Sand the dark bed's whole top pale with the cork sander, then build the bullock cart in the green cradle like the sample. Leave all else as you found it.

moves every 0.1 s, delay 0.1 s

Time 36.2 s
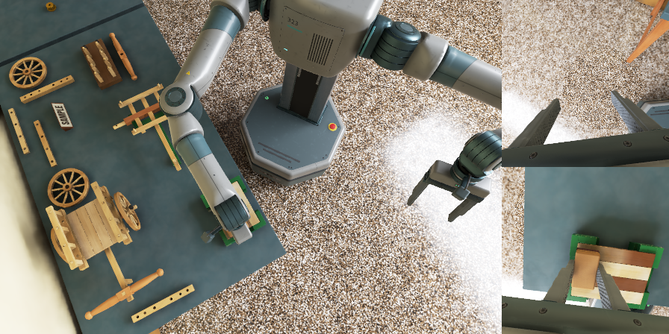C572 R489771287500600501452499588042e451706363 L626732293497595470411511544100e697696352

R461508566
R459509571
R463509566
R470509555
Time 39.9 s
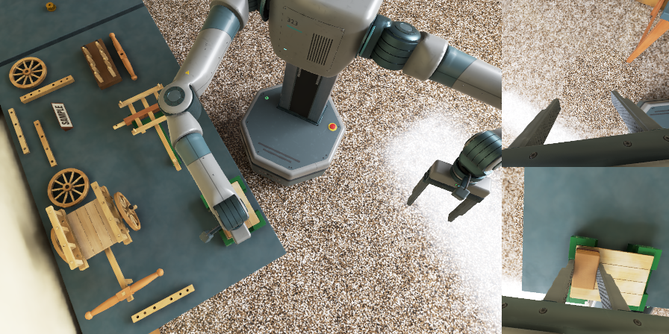C572 R488771287499600501452499588042e451706363 L626732293497595470411511544100e697696352

R510481484
R515476475
R518476468
R517480470
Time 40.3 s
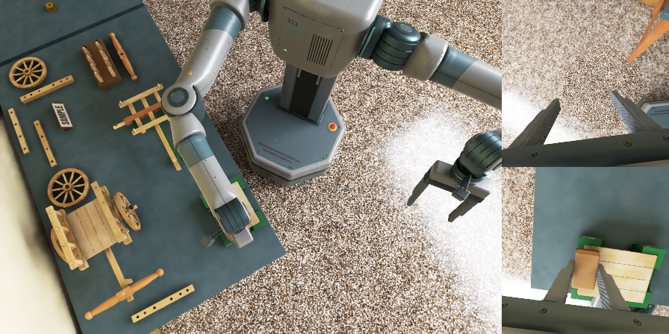C572 R490767283500600500452500588042e456703361 L626732293497595470411511544100e697696352

R513485476
R508491486
hold
hold
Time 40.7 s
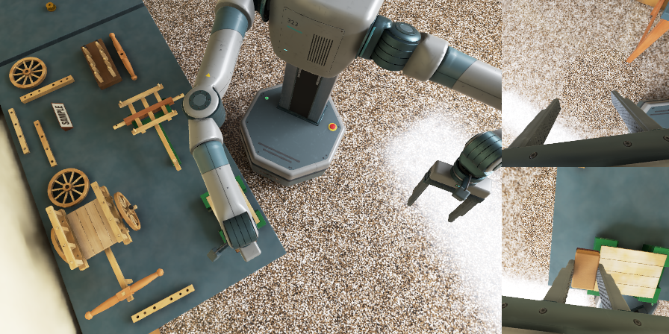C572 R494762275500600501452499588042e470699356 L626732293497595470411511544100e697696352

hold
hold
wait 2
R497498507
R494495514
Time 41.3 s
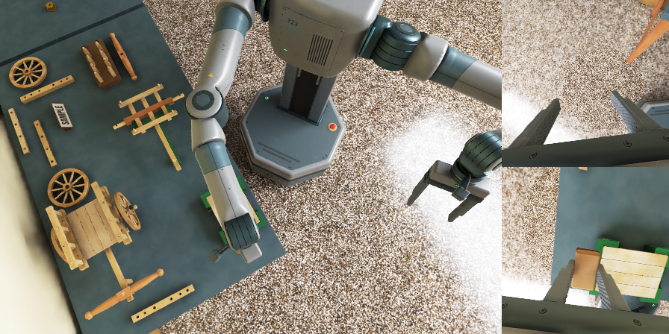C572 R495761274500600500452500588042e472698355 L626732293497595470411511544100e697696352

R486490527500501500500
R479485540
R472481555
R467479567501501499500
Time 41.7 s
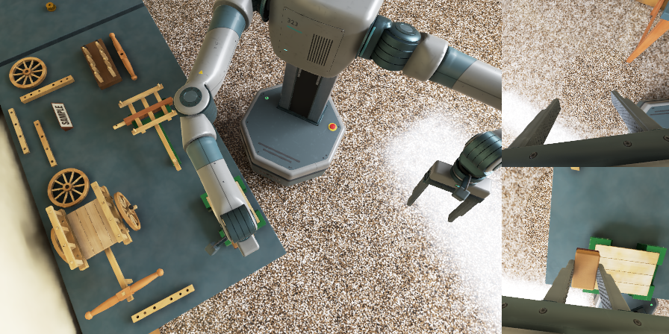C572 R492759279499600500452500588042e461698359 L626732293497596470411511544100e697696352

R463479574501502499500
R461480578
R460482580
R461484581501502500500
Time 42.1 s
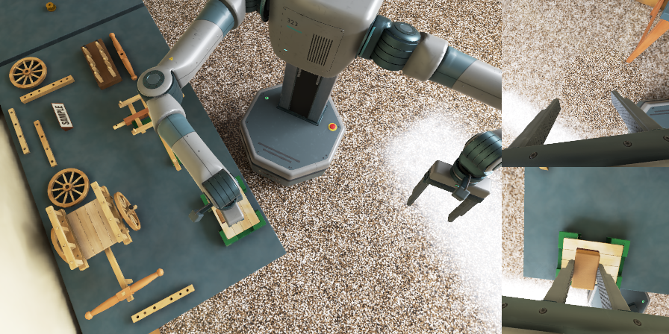C572 R482753299500600499453501588042e437697371 L626732293497595470411511544100e697696352

R460486581e438489560
R460488581e443486562
R460489581502501500500e447486565
R460491581502502499500e451492568
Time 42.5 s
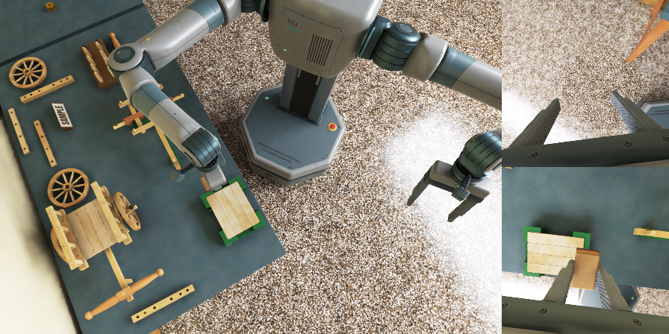C572 R470748323499600498455501589042e417694389 L626732293497596470411511544100e697697352

R460493581e455496571
R460495581
R460496581501502500500
R460498581
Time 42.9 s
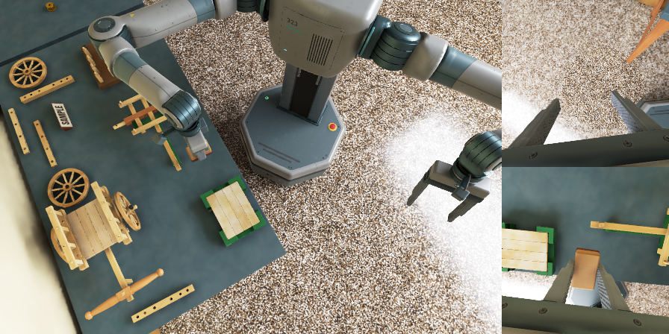C572 R458746347500600499456501590042e402692410 L626732293497596470411511544100e697697352

R460499581
R460500581502501500500
R460502581502502500500e482504593
R460503581e488503598
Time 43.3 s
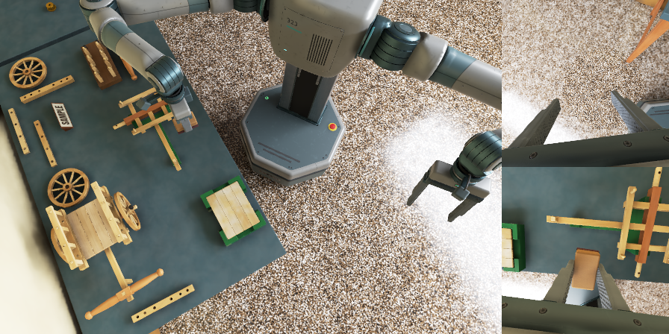C572 R446745371500600499457501591042e393694435 L626732293497595470411511544100e697697352

R460504581501502500500
R461506581
R461507580501502500500
R462509580
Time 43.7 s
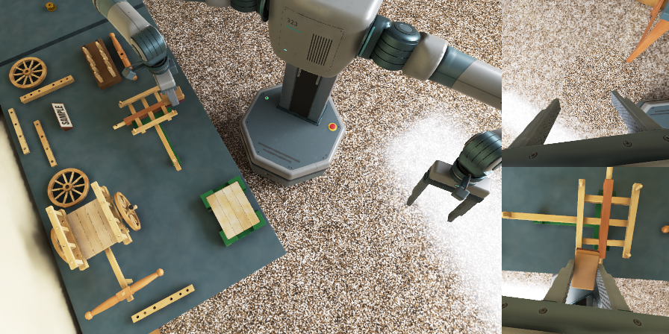C572 R434746395500600499459501591042e390695466 L626732293497595470411511544100e697697352

R461510579501502500500
R462511579
R462513579
R462515579500502501500
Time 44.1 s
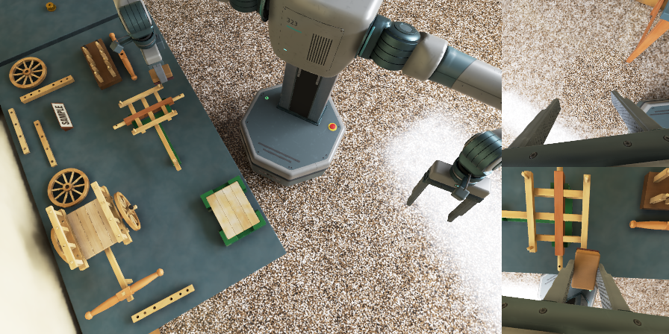C572 R422749418501600500461500592042e397697498 L625732293497595470411511544100e697697352

R462517579
R462519578500502501500e558499579
R462522577e558498568
R463525576e557499559
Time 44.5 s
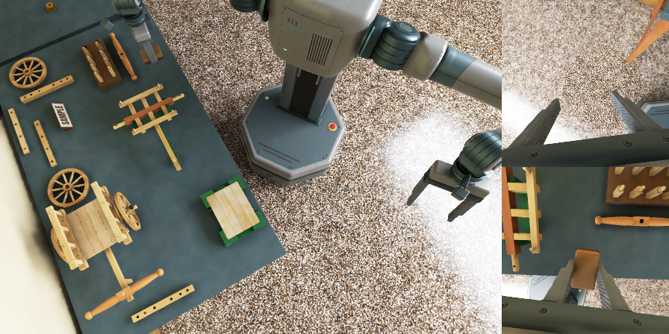C572 R410754442500600499462501593042e413697526 L626732293497595470411511544100e697696352

R463529575501502501500e554499551
R465533573e550500543
R467539568e542503533
R471544560e533504524
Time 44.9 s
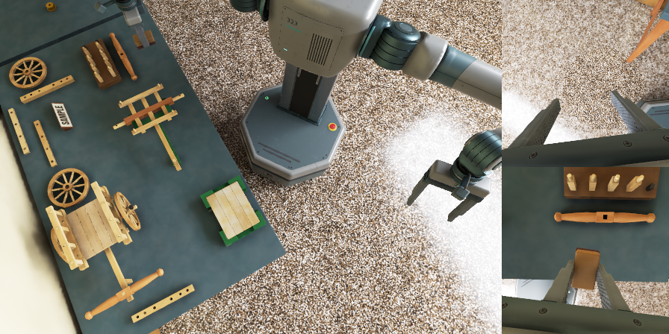C572 R399762464500600500464501593042e430697543 L626732293497595470411511544100e697696352

R479545544500501500500e522506516
R487542529e512506509
R493533515
R497523506
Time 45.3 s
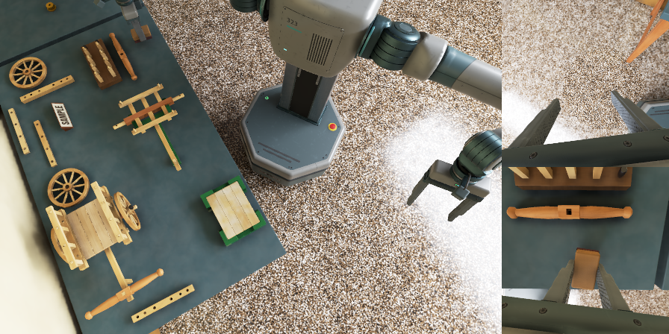C572 R391775480501600500465501594042e439698550 L626732293497595470411511544100e697697352

R499513502
hold
hold
hold
